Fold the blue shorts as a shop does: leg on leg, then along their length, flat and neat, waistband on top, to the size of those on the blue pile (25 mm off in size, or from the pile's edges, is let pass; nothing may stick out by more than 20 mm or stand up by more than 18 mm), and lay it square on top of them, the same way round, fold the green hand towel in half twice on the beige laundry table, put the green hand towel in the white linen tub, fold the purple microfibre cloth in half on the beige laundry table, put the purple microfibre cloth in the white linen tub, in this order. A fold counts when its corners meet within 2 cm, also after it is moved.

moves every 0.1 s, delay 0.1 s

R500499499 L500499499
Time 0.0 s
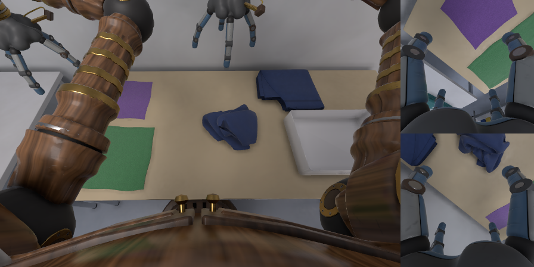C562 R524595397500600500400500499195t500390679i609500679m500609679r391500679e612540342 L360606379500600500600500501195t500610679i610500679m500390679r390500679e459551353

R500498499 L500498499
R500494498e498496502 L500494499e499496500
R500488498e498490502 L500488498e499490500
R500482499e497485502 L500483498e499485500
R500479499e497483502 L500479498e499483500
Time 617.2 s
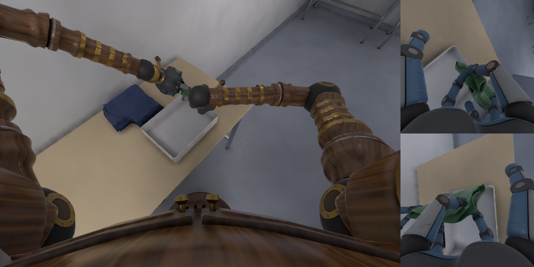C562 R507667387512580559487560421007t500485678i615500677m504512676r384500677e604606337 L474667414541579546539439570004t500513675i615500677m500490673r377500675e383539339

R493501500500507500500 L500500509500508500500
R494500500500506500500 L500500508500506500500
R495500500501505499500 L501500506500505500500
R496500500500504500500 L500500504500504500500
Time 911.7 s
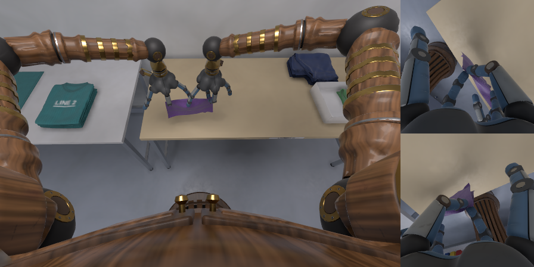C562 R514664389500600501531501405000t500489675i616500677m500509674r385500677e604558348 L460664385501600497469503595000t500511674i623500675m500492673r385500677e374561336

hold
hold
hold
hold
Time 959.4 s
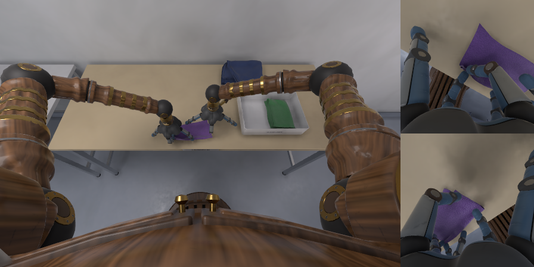C562 R518712376501600500494500400045t500467679i646500658m500532678r354500657e604592344 L460716359500600500513500599000t500510675i623500675m500492673r385500677e379584336

R496507499
R496506499500501500500
R497505499
hold
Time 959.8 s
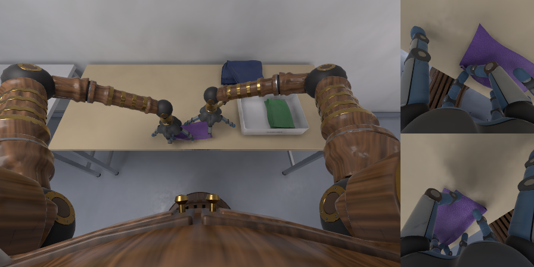C562 R516715376501600500493500400045t500467679i646500658m500532678r354500657e601594344 L460716359500600500513500599000t500510675i623500675m500492673r385500677e379584336

hold
hold
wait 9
R501502499500499500500
R501505498499498500500
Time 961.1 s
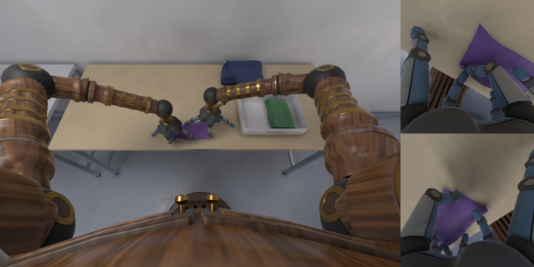C562 R516715376501600500493500400045t500467679i646500658m500532678r354500657e601595344 L460716359500600500513500599000t500510675i623500675m500492673r385500677e379584336

R501506498497498500500
R500505500496499501500
R500504500496500501500
R501504499497501500500
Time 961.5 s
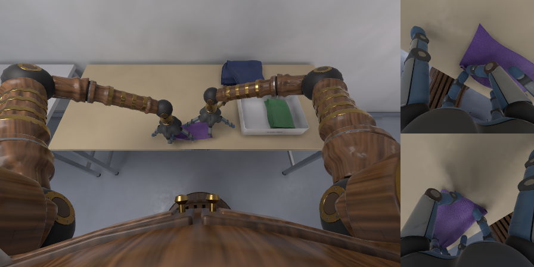C562 R516718376500600496496496400045t500467679i646500658m500532678r354500657e600596343 L460716359500600500513500599000t500510675i623500675m500492673r385500677e379584336

R501503499
R500502499501500500500
R500502498
R501502498502500500500t500497501m500502500
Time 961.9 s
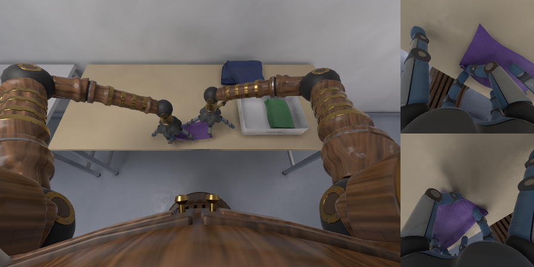C562 R516719376500600494495495400044t500469678i646500658m500532678r354500657e599598343 L460716359500600500513500599000t500510675i623500675m500492673r385500677e379584336

R501502497t500496501
R501501496t500493502m500504501
R501501496t500493502
R501501496t500492502m500504501
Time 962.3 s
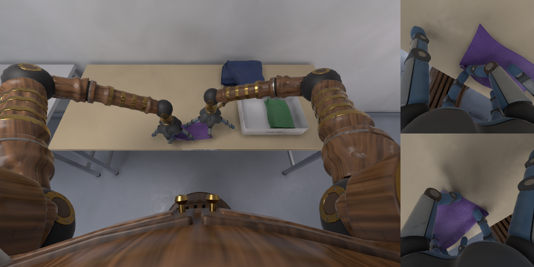C562 R516719376500600497495497400047t500467678i646500658m500534678r354500657e600598343 L460716359500600500513500599000t500510675i623500675m500492673r385500677e379584336

R501502496500500500500t500491502m500504500e496499502
R501502497e496499502
R501502497t500490502m500506500e498502500
R501502496m500504500
